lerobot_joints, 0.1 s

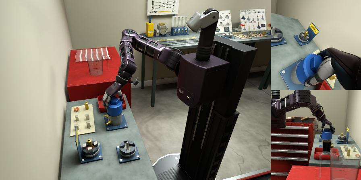R joints 123 59 -127 136 58 -61 80, 433 -165 128, 0 1 -100, 99 12 0, 75, tips 13 -2 105, 18 86 105, 2 84 105, -11 79 102, -23 80 89. Torso joints 644. Base. Camera 689 589 703, -38 -76 -53, -89 45 0
{"j1.pos": 123.2, "j2.pos": 58.9, "j3.pos": -126.9, "j4.pos": 136.0, "j5.pos": 58.1, "j6.pos": -60.8, "j7.pos": 79.8, "grip.pos": 93, "thumb_x.pos": 12.9, "thumb_y.pos": -2.2, "thumb_z.pos": 105.1, "index_x.pos": 18.0, "index_y.pos": 86.2, "index_z.pos": 105.0, "middle_x.pos": 2.5, "middle_y.pos": 84.5, "middle_z.pos": 105.3, "ring_x.pos": -11.4, "ring_y.pos": 79.3, "ring_z.pos": 102.1, "little_x.pos": -23.2, "little_y.pos": 79.9, "little_z.pos": 89.4, "t1.pos": 644.5, "forward.pos": 0.0, "left.pos": 0.0, "turn_left.pos": 0.0}

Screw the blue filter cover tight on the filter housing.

{"j1.pos": 123.9, "j2.pos": 45.2, "j3.pos": -127.5, "j4.pos": 135.4, "j5.pos": 62.3, "j6.pos": -78.7, "j7.pos": 115.7, "grip.pos": 74, "thumb_x.pos": 14.9, "thumb_y.pos": 40.0, "thumb_z.pos": 101.1, "index_x.pos": 16.7, "index_y.pos": 58.3, "index_z.pos": 107.8, "middle_x.pos": 3.2, "middle_y.pos": 69.4, "middle_z.pos": 104.7, "ring_x.pos": -10.8, "ring_y.pos": 75.0, "ring_z.pos": 102.2, "little_x.pos": -23.2, "little_y.pos": 80.0, "little_z.pos": 89.4, "t1.pos": 642.9, "forward.pos": 0.0, "left.pos": -0.1, "turn_left.pos": 0.0}
